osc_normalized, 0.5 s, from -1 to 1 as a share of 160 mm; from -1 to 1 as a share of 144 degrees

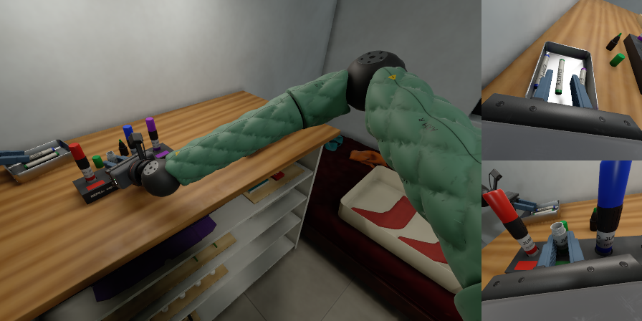R 654 354 57, 53 83 -17, 84 -54 0, 20. L 696 646 46, 74 -53 -42, -58 -81 0, 32. Base. Camera 147 6 434, 81 -1 -59, -1 -100 1

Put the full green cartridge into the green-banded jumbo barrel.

[0.000, 0.000, 0.000, 0.000, 0.000, 0.000, 0.99, 0.021, -0.073, 0.372, 0.003, 0.004, -0.003, 0.41, 0.000, 0.000, 0.000]
